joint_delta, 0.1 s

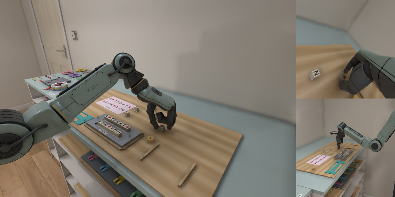R joints -47 22 93 -31 -89 46, 561 383 894, 5 -1 -100, 99 -9 5, 16, tips 19 32 149, 21 81 150, 8 52 89, -13 49 79. Torso joints 656. Base. Camera 558 -117 1220, -9 91 -40, 100 10 -1

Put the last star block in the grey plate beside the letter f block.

R543465552618574314499t500500500i500499500m500500499r500500500 B500500500
